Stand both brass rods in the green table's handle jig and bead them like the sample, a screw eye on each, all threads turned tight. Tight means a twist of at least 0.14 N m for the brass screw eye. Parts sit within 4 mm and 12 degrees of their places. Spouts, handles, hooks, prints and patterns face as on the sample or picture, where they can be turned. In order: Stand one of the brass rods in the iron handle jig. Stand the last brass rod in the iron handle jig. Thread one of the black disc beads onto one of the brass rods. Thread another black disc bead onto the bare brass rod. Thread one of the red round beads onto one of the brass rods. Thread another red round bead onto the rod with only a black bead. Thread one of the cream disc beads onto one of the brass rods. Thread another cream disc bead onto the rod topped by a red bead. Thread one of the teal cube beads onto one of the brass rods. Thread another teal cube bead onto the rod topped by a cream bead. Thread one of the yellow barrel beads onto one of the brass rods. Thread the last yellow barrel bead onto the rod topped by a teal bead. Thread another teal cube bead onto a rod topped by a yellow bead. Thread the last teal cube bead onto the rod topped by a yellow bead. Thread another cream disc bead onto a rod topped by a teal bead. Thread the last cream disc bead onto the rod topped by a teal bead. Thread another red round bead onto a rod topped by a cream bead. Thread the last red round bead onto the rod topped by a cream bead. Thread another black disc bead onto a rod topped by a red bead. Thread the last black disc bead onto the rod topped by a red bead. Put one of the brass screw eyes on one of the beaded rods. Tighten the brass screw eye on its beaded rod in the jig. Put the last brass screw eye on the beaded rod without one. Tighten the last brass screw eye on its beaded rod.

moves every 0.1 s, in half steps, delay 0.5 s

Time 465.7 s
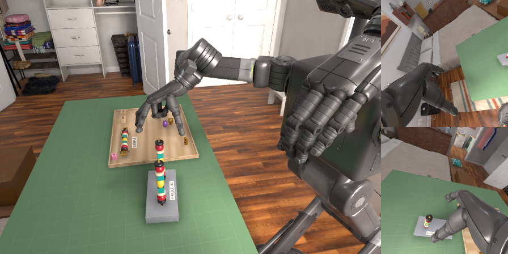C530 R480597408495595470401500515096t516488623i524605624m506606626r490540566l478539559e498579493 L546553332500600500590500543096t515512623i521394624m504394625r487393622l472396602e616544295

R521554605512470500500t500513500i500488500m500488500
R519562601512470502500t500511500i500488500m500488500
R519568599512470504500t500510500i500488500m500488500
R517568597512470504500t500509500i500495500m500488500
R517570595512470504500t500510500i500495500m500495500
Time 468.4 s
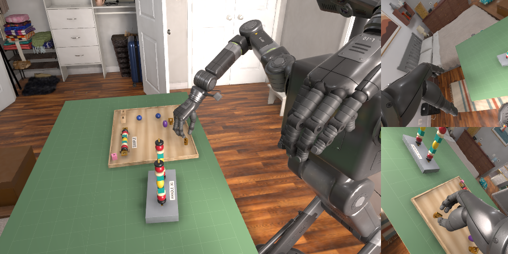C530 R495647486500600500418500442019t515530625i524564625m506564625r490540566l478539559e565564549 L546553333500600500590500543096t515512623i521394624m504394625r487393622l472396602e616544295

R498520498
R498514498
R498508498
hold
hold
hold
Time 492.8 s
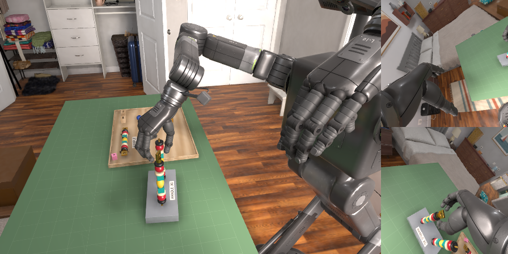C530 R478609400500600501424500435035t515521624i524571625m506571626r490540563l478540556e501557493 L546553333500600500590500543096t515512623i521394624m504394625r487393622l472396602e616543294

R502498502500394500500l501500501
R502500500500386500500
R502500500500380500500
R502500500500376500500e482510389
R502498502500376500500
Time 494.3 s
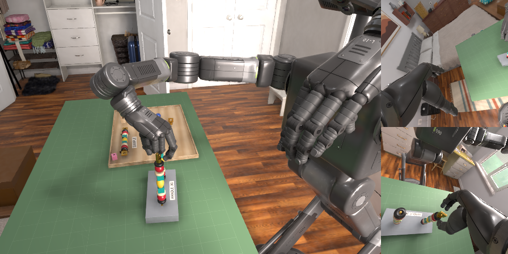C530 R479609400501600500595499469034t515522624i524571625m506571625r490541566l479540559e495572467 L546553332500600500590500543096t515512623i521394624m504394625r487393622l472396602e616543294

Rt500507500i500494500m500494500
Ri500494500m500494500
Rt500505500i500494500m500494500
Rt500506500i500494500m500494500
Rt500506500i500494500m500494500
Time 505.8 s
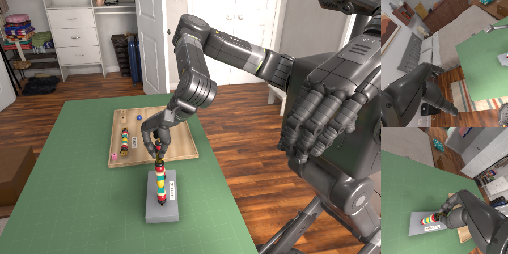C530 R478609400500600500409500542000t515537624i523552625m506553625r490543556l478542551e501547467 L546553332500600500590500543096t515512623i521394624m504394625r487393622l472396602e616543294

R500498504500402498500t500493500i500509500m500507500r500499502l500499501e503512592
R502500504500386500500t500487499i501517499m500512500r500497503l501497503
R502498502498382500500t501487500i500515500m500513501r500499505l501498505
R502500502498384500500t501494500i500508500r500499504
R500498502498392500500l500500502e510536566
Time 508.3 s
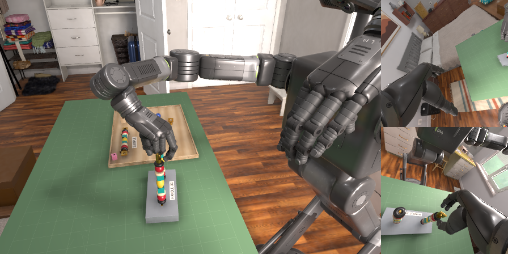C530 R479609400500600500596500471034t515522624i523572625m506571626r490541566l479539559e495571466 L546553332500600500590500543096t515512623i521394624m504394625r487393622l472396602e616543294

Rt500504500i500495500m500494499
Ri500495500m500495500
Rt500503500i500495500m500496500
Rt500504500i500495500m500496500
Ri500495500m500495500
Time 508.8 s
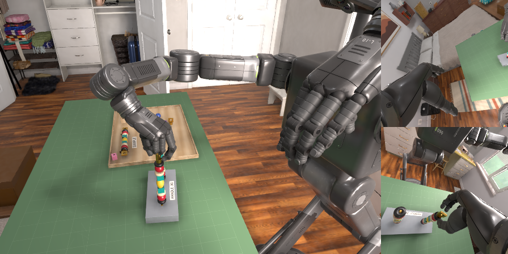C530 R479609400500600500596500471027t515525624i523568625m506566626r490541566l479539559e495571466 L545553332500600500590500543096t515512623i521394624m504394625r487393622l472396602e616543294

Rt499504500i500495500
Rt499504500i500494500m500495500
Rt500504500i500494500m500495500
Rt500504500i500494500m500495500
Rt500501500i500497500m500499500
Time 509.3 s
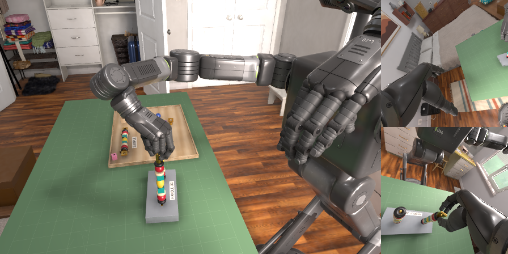C530 R479609400500600500596500471014t516530624i524560626m506559625r490541566l479539559e495571466 L545553332500600500590500543096t515512623i521394624m504394625r487393622l472396602e616543294

Rt501509497i499495498m500497498r500500499l500500499
Rt502518493i498492495m500493495r500500497l501500497
Rt503524490i497491495m499491494
R502498502500504500500t503522491m499491495r500500497l501501497
R502498504500514500500t503522492i497488495m499489495r500500497
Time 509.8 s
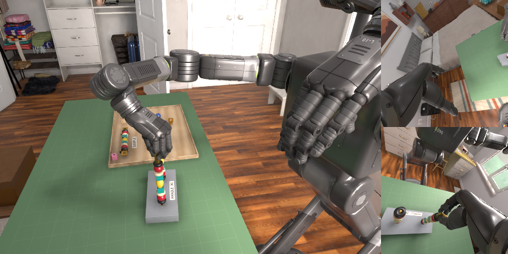C530 R479609400500600500596500471003t515534625i524553626m506552626r490541566l479539559e495571466 L546553332500600500590500543096t515512623i521394624m504394625r487393622l472396602e616543294

R502498504500534502500t503521492l500500498
R500498504500566502500r500500497l500500498e502498572
R500498504500592500500
R500498504498606500500i496489495r500501497l500501498e513488604
R500498502498608500500
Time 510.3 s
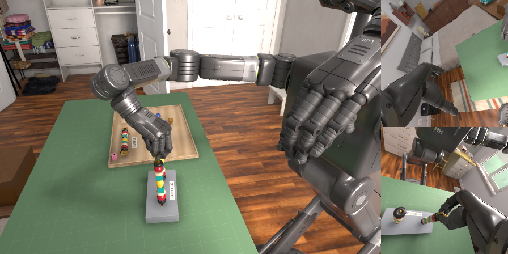C530 R479610400500600500595500469000t515537623i523552625m506552625r490541562l479540556e495571466 L545553332500600500590500543096t515512623i521394624m504394625r487393622l472396602e616543294

R500498502498610500500
R502500500498608500500r499501498l500501499
R502498500500602500500e524462559
R502498500500598500500
R502498502500596500500
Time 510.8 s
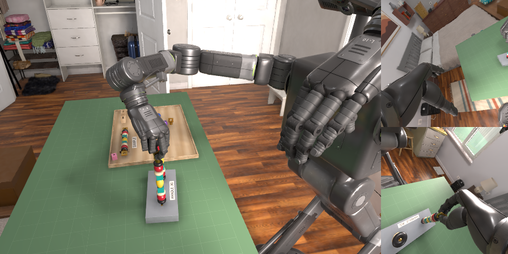C530 R478610400500600501558501419000t515537624i523551625m508552625r490541558l479540553e496570482 L546553332500600500590500543096t515512623i521394624m504394625r487393622l472396602e616543294

R502498500498594500500
R500498500498598500500e500474486
R498498500500604500500
R498498500500610500500
R498498500500610500500t503522491i498490496r500501500l500500499
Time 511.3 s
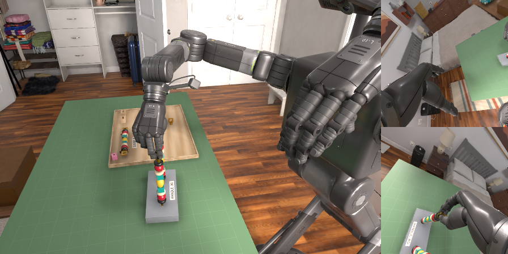C530 R478610400500600501477501403000t515536624i523551625m508552625r490542556l478541551e501563498 L546553332500600500590500543096t515512623i521394624m504394625r487393622l472396602e616543294

R500498500500610500500
R500498500500610500500e491472400
R500498500502606500500e497470398
R500498502502596500500
R502498502502568500500e504484434
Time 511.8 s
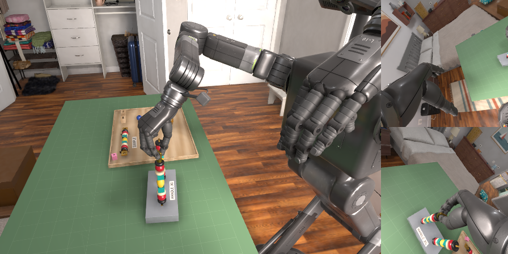C530 R478610400500600500412500452000t515536624i523551625m508552625r490542556l478541551e501556493 L546553333500600500590500543096t515512623i521394624m504394625r487393622l472396602e616543294

R502498502500536500500
hold
hold
hold
Rm497488494
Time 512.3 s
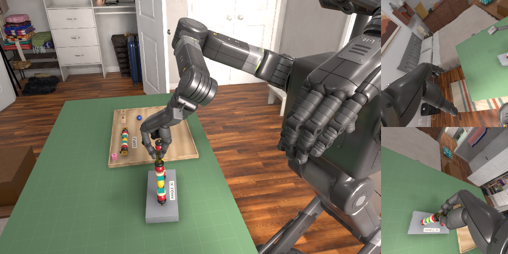C530 R478610400500600500406500533000t515537624i523552626m508552625r490543556l478541551e499550472 L546553332500600500590500543096t515512623i521394624m504394625r487393622l472396602e616543294

Rt503521492i498490496
R502498502500498500500t502510497i499495498m500495497
R502498504500496500500t501500500i500499500m505501500
R500498504500492498500t500499500i500501500m504502501
R500498504500486498500i499501499m502502500
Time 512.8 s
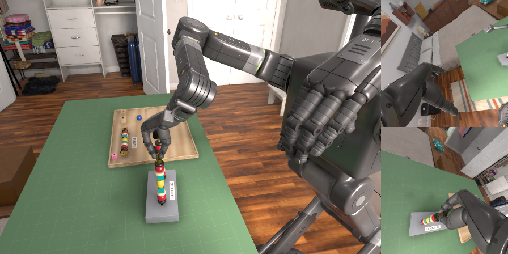C530 R478610400500600500409500542000t515537624i523552626m507552625r490543556l478541551e500549468 L546553332500600500590500543096t515512623i521394624m504394625r487393622l472396602e616543294

R500498502500466500500t499499500i499502500m501503500
R502498502500438500500t499497500i500503500m501504500
R500498502500412500500t499491499i500512499m500511500r500500503l500499501
R502498504500392500500t500487500i500518499m500515500r500500504l501498505e505522600
R502498504498384500500i500514500m499513500r500498506l501499504
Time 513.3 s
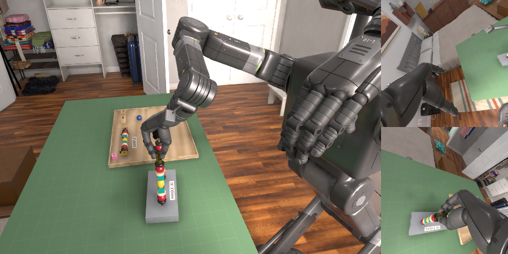C530 R478610400500600500408500539004t516534624i524553626m507553625r490543556l478541551e500549468 L546553332500600500590500543096t515512623i521394624m504394625r487393622l472396602e616543294

R502498504498382500500t500496500i501506500r500499504l501499506e513534596
R500498502498388500500r500497504
R500500502498398500500t500501500r500498503l500500504
R500498500498404500500r500499503
R500500500498406500500
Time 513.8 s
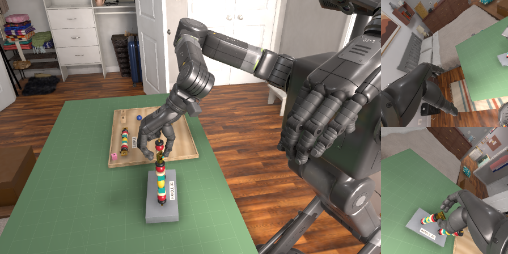C530 R478610400500600501403501477029t515524624i523569625m507567625r490543559l478540554e500552482 L546553332500600500590500543096t515512623i521394624m504394625r487393622l472396602e616543294

R500498500500406500500l501500500
R500500502500404500500
R500498502500398500500
R502500502500392500500
R502498500500384500500
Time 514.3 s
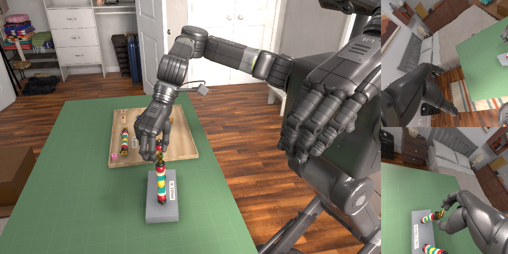C530 R479609400500600500456500410034t515522624i524571625m507571625r490540565l478539559e502560499 L546553332500600500590500543096t515512623i521394624m504394625r487393622l472396602e616543294

R502500500500380500500e477518397
R502498500500378500500
R502498502500388500500e491496390
R502498502500426500500
R502498502
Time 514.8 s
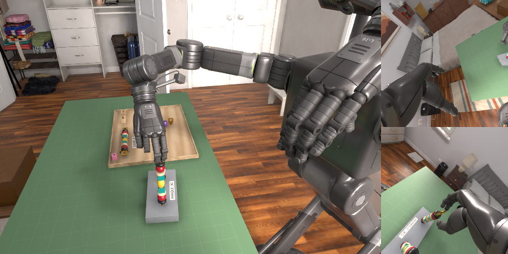C530 R478610400500600501536501407034t515522624i524571625m507571625r490540566l479539559e498569493 L546553333500600500590500543096t515512623i521394624m504394625r487393622l472396602e616543294

hold
hold
hold
R500498502500500500500
Rt500503500i500498500m500497500
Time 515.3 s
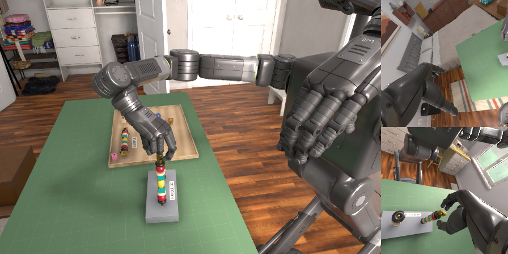C530 R478609400500600500593499463034t515522624i524571625m507571625r490540566l479539559e495571470 L545553332500600500590500543096t515512623i521394624m504394625r487393622l472396602e616543294

R504498500500502500500t500505500i500496500m500495500
R508498500500504500500m500495500
R508498502500504500500t500504500i500496500m500495500
Rt500504500i500496500m500495500
Rt500504500i500496500m500495500
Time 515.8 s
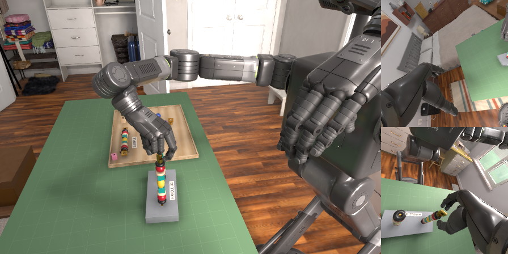C530 R479609400500600500593500464034t515522624i524571625m507571625r490540566l479539559e495571469 L546553332500600500590500543096t515512623i521394624m504394625r487393622l472396602e616543294

Rt500504500i500496500m500495500
Rt500504500i500496500m500495500
Rt500504500i500496500m500495500
Rt500504500i500496500m500495500
Rt500504500i500496500m500495500
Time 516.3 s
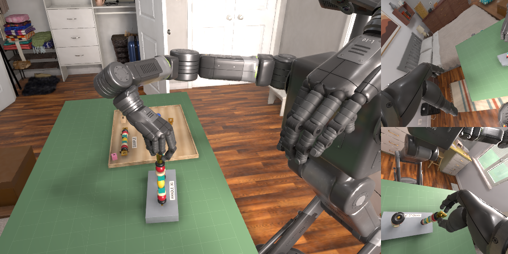C530 R480609400500600500592500462020t515529624i524565625m507563625r490540566l479539559e495571470 L546553332500600500590500543096t515512623i521394624m504394625r487393622l472396602e616543294

Rt500504500i500495500m500495500
R500498502500504500500t500502500i500495500m500498500
R498498502500516500500t500499500i500495500m500500499
R496500504500534500500t500502499i500498500m499498499
R496500504500564502500t502520493i498493497m499490495r500500499l500500499e504498566
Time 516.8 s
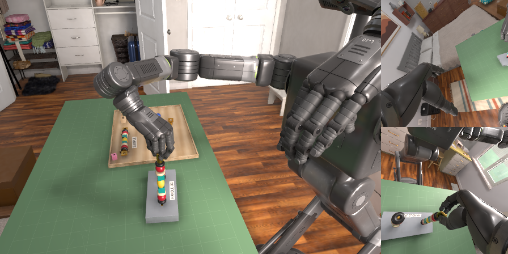C530 R479609400500600500592500462007t515535624i524559625m507555625r490540566l479539559e495571470 L545553332500600500590500543096t515512623i521394624m504394625r487393622l472396602e616543294

R498500504500592502500t504534484i496487493m498483491r500500497l500500497
R500498504500610500500t506542476i495482490m498479487
R500498504498616500500t506540477m497479487r500500497l501500497e521482599
R500498502498612500500r500500497
R502498500498606502500l501501498e526452565
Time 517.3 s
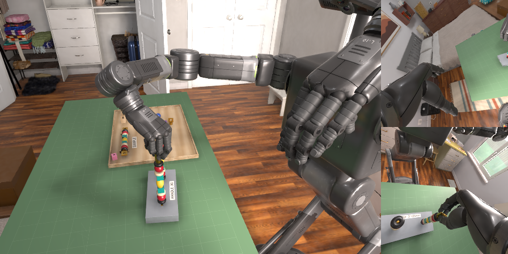C530 R479610400500600501586500448003t515535624i524553626m506553626r490540566l479539559e495572472 L545553332500600500590500543096t515512623i521394624m504394625r487393622l472396602e616543294

R502498500498600502500r500500497l500500498
R502498500498596500500
R502498500498596500500r500501497l500500498
R500498500500596500500e508446486
R500498500500596500500
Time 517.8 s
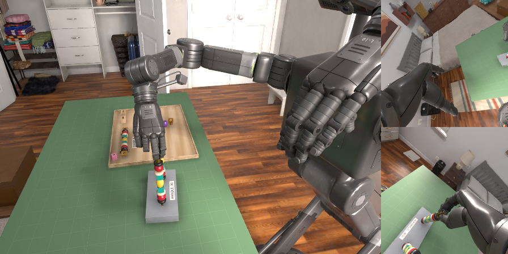C530 R478610400500600501514501401000t515538624i524552625m507553625r490540561l479540555e499568493 L546553333500600500590500543096t515512623i521394624m504394625r487393622l472396602e616543294

R500498500500604500500r500501499l500501499
R500498500500614500500e492456424
R498498500500620500500
R498498500500622500500r500501499l500501499e493464390
R500496500500614500500
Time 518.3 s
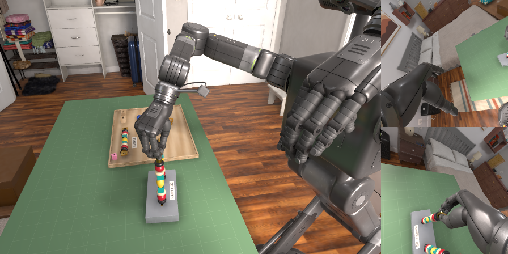C530 R478610400500600500439500421000t515538624i524552625m507553625r490541558l479540553e503557499 L546553333500600500590500543096t515512623i521394624m504394625r487393622l472396602e616543294

R500496500500600500500e501482404
R502498502500572500500r499501499
hold
R502498504
R502498504500502498500
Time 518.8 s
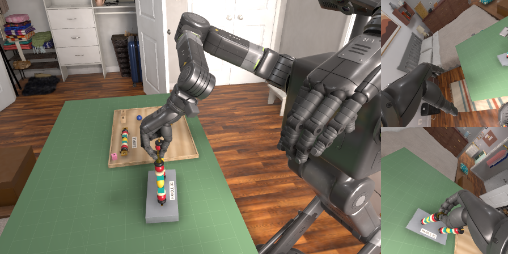C530 R478610400500600500400500502000t515538624i524552625m507553625r490542556l478542551e501547481 L546553332500600500590500543096t515512623i521394624m504394625r487393622l472396602e616543294

hold
hold
Rt505538479i495483492m498480488
R500496500500498500500t502519492i498492496m499490495
R500496502500494500500t500500499i499500500m501500500
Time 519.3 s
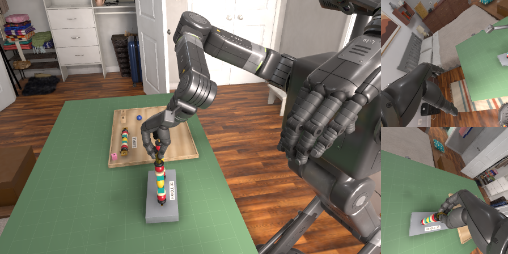C530 R478610400499600500409500541000t515538624i524552625m507553625r490543556l478542551e501545467 L546553332500600500590500543096t515512623i521394624m504394625r487393622l472396602e616543294

R500496502500488500500t500499500i499501500m500501500
R500496504500480500500t500499500i499502500m500502500
R502498502498454500500t500499500i500502500m499502500
R502498504498428500500t500498500i500503500m500503500e500508568
R502498504500404500500t500492500i501510500m500510500r500499502l500499501
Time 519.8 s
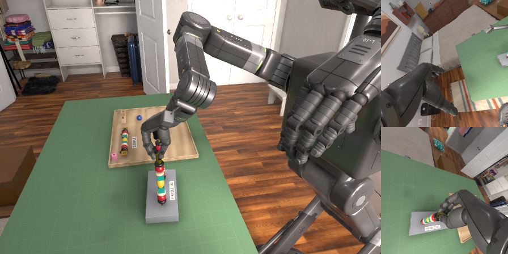C530 R478610400500600500409500541000t515537624i525553625m507553626r490543556l478542551e501545467 L546553332500600500590500543096t515512623i521394624m504394625r487393622l472396602e616543294

R500498504500390500500t500486500i499517500m500514500r500498506l501498505e505524602
R500498502500386500500t500489500i499513500m500513500r500499504l501499504
R500498502498386500500t500495500r500499507l501499506
R502500502498394500500e510536570
R500500502498402500500r500500504l501499503
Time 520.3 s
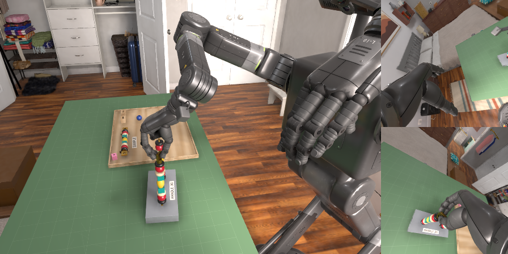C530 R478610400500600500400500506008t515533624i525557625m507557626r490543556l478542551e501546475 L546553332500600500590500543096t515512623i521394624m504394625r487393622l472396602e616543294

R502500502498408500500r500500502l500500501
R500498500500410500500l500500501
R500498502500412500500
R500498502500408500500
R502500502500402500500
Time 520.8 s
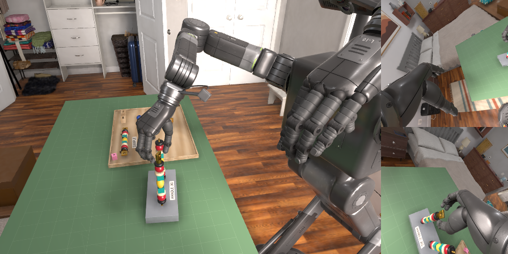C530 R479610400500600501434500425034t515522624i524572625m507572626r490540565l479540558e503554496 L546553333500600500590500543096t515512623i521394624m504394625r487393622l472396602e616543294

R502500500500394500500
R502500500500388500500
R502498500500382500500e477522401
R502498502500378500500
R502498502500386500500e490502386
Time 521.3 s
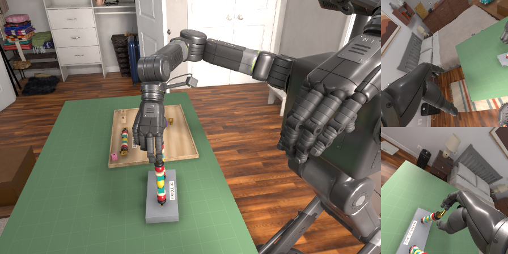C530 R478609400500600501503501400034t515522624i524572625m507572626r490540566l479539560e501563498 L546553333500600500590500543096t515512623i521394624m504394625r487393622l472396602e616543294

R502498502500426500500
R502498502500468500500
hold
hold
hold
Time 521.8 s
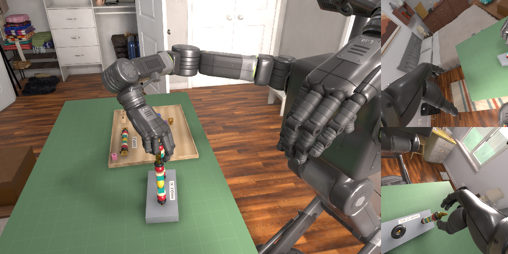C530 R479610400500600500583500444034t515522624i524572625m507572626r490540566l479539560e495570479 L545553332500600500590500543096t515512623i521394624m504394625r487393622l472396602e616544294

hold
R500498500500496500500t500503500i500498500m500496499
R500498500500492500500t500505500i500496500m500494499
R500498500
Rt500504500i500496500m500495500
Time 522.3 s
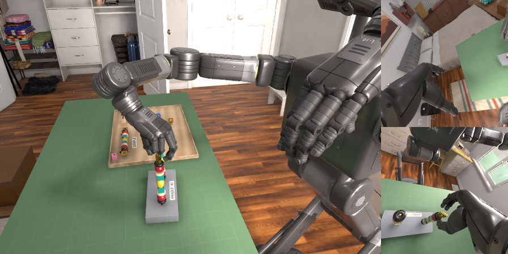C530 R479610400500600500593499464034t515522624i524572625m507572626r490540566l479539560e495570469 L546553332500600500590500543096t515512623i521394624m504394625r487393622l472396602e616544294

Rt500504500i500496500m500496500
Rt500504500m500496500
Rt500504500i500496500m500496500
Rt500504500i500496500m500496500
Rt500504500i500496500m500496500
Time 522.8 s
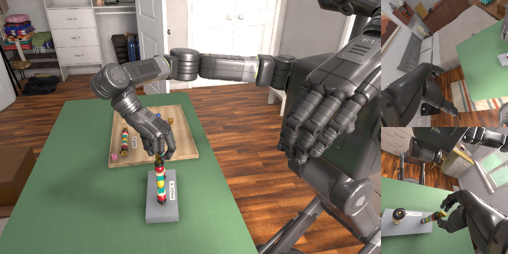C530 R478610400500600500594500467025t515527624i524568625m507566625r490540566l479539560e495570467 L545553332500600500590500543096t515512623i521394624m504394625r487393622l472396602e616544294

Rt500504500i500496500m500495500
Rt500504500i500496500m500495500
R502498502500502500500t500504500i500496500m500495500
R502498504500514500500t500504500i500496500m500495500
R502500504500530500500t500499500i500496500m499500500
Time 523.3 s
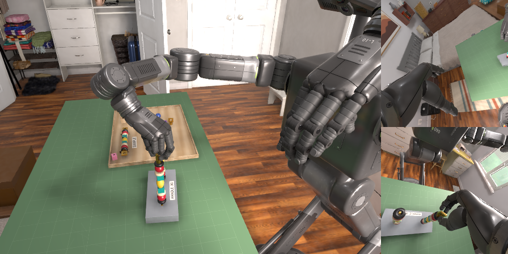C530 R478610400500600500594500467013t515533624i524562625m507559625r490540566l479539560e495570467 L545553332500600500590500543096t515512623i521394624m504394625r487393622l472396602e616544294

R500500504500562502500i500496500e502498566
R500500502500590502500t500500499i500495500
R500498504500606500500t501518494i498494497m500491496r500500499l500500499e515486607
R502498504498610500500t504533486i496488494m499483492r500500497l500500497
R502498502498608500500t506542476i495483490m498478487l501500497
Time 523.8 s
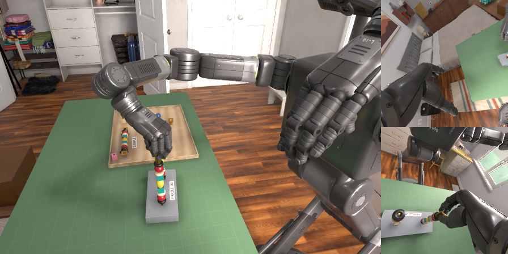C530 R479609400500600500593500462003t515536625i524556625m507554626r490540566l479539560e495570468 L546553332500600500590500543096t515512623i521394624m504394625r487393622l472396602e616544294

R502498500498608500500t506540477i496481490r500500497e526468575
R502496500498602500500r500500497l501501498
R500496500498596500500m498479487l501501498e523446535
R500496500500590500500r500500497l500500498
R500496500500586500500l500500498
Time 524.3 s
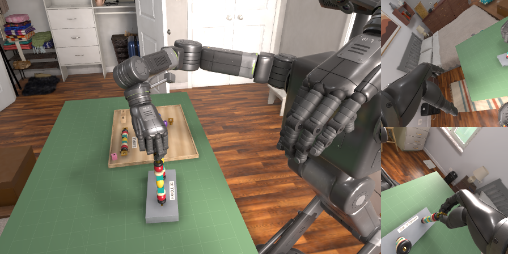C530 R478610400500600501541501409000t515538624i523553625m507554626r490540564l478539558e497568487 L545553332500600500590500543096t515512623i521394624m504394625r487393622l472396602e616543294

R502496500498566500500r500501497l500500498
R500496500498536500500
R500498502500512500500r500501498l500501498
hold
hold
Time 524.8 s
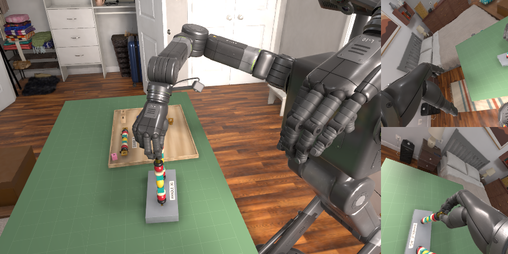C530 R478610400500600500463501407000t515539624i523553625m506554625r490540560l479540554e503559499 L546553332500600500590500543096t515512623i521394624m504394625r487393622l472396602e616543294

R500496500r500501499l500501499
R500496500500514500500e502484492
R500498500500540500500
R502498502500566500500
R502498502500580500500
R500496502500586500500
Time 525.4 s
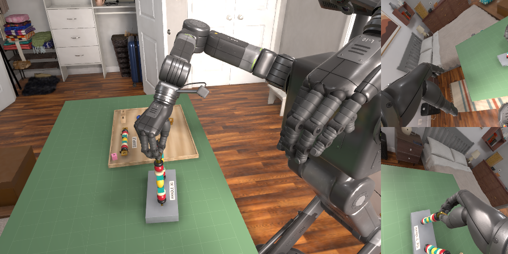C530 R478610400500600500443500418000t515539624i523553625m506554625r490541557l478541551e503555498 L546553332500600500590500543096t515512623i521394624m504394625r487393622l472396602e616543294

R500498500500588500500e494468426
R500498500500590500500
R500498500502588500500t505539478r499501499e499470414
R500496502502586500500
R502496502500586500500
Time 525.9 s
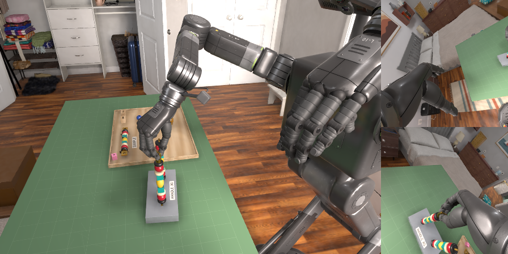C530 R478610400500600500418500443000t515539624i523553625m506554625r490542556l478542551e503550493 L546553332500600500590500543096t515512623i521394624m504394625r487393622l472396602e616543294

R502498502500568500500
R502498502500538500500
Re504494486
hold
hold
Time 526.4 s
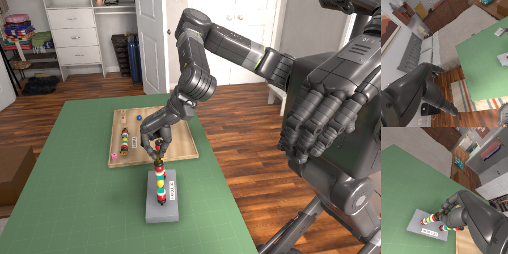C530 R478610400500600500401500512000t515539624i523552625m506554625r490543556l478542551e502544475 L546553332500600500590500543096t515512623i521394624m504394625r487393622l472396602e616543294

hold
hold
R500498502500498500500t502523490i498489495m499488493
R500498502500494500500t500502500i500499500m500499500
R500498504500488500500t500499500i500501500m500501500
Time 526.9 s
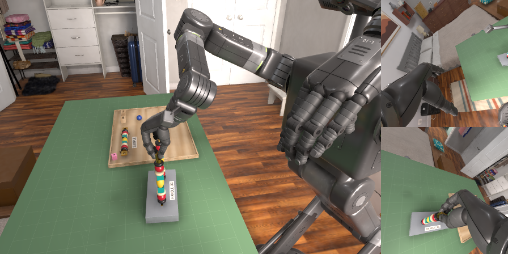C530 R478610400500600500409500542000t515539624i523552625m506554625r489543556l478542551e502543466 L546553332500600500590500543096t515512623i521394624m504394625r487393622l472396602e616543294

R500496504500480500500t500499500i500501500m501501500
R502496504500456500500t500499499i500502499m500502499
R502498502498428500500t500499499i500502499m500502499
R502498502498402498500t500493500i500508500m500508500r500499502l500499501e499518594
R500498504500386498500t500486500i500516500m500513500r500498506l501498505
R502498504500382500500t500487500i500516500m500513500r500499504l501499504e507532602
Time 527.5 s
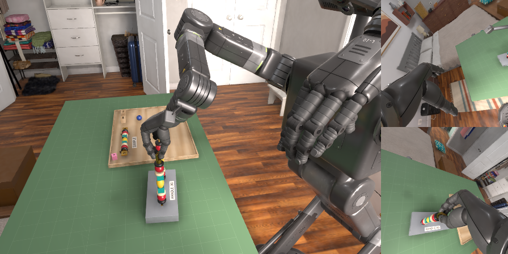C530 R478610400500600500408500538003t515536625i523554625m506555626r489543556l478542551e502543467 L546553332500600500590500543096t515512623i521394624m504394625r487393622l472396602e616543294

R502500502498384500500t500493500i501508500r501498504l501498504
R502500500498394500500r500499505l501498503
R500500500498402500500
R500498500498410500500r500501503l500500502
R500498502498412500500
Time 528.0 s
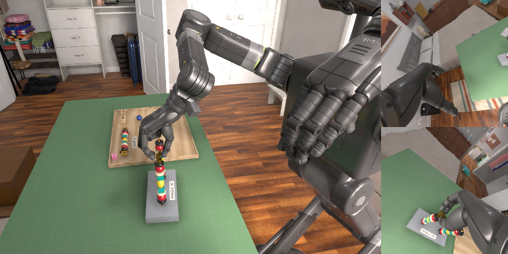C530 R478610400501600501402501478020t515529624i523564625m506563625r490541558l478541552e502546484 L546553332500600500590500543096t515512623i521394624m504394625r487393622l472396602e616543294

R500498502500412500500r500500501l500500501
R500500502500410500500l500500501
R500500502500402500500
R502500502500394500500
R502498500500386500500e475526419
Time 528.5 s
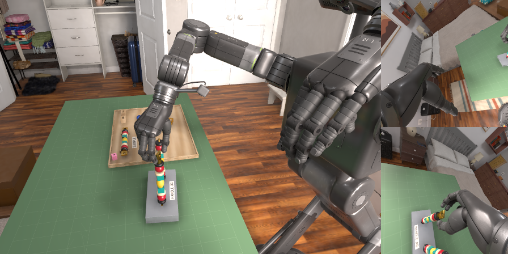C530 R479610400500600501454501411035t514522624i524572625m506571625r490540565l479538558e503556498 L546553332500600500590500543096t515512623i521394624m504394625r487393622l472396602e616543294

R502498500500382500500
R502498500500378500500
R502498502500382500500e492502384
R502498502500418500500
R502498502500460500500
